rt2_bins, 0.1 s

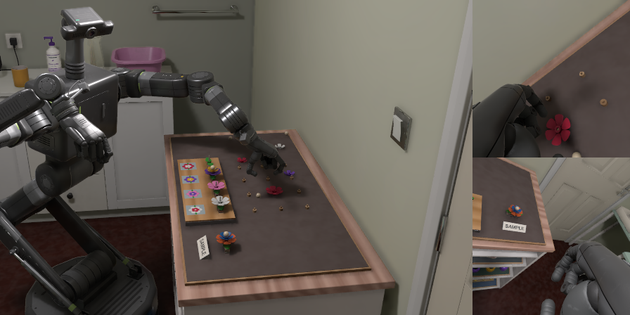R 400 -342 260, 0 0 -100, 100 0 0, 14, tips 17 27 106, 18 67 108, 6 43 74, -10 40 66, -21 39 60. L 698 109 92, 1 -1 -100, -81 -58 0, 34, tips 16 -13 109, 15 -81 111, 6 -43 74, -10 -40 66, -22 -39 60. Base. Camera 1296 -1310 893, -40 81 -43, 89 45 2

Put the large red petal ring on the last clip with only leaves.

0 128 128 128 128 128 128 219 128 128 128 128 128 128 128 128 128 128 128 128 128 128 128 131 133 119 129 129 128 166 128 128 128 128 128 128 128 128 128 128 128 128 128 128 128 128 128 128
